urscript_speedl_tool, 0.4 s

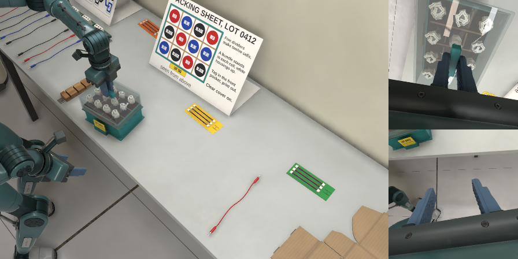R -333 928 610, 32 81 48, 82 1 -57, 60. L -289 987 945, 0 100 0, 57 0 82, 13. Base. Camera 1132, 0 78 62, 100 0 0

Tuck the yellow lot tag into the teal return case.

speedl(in_tool([0.000, 0.000, 0.000, 0.00, 0.00, 0.00]), a=5) # right
rq_move(116) # right
speedl(in_tool([0.000, 0.000, 0.002, 0.00, 0.00, 0.00]), a=5) # left
rq_move(185) # left
set_base([0.000, 0.000, 0.000])
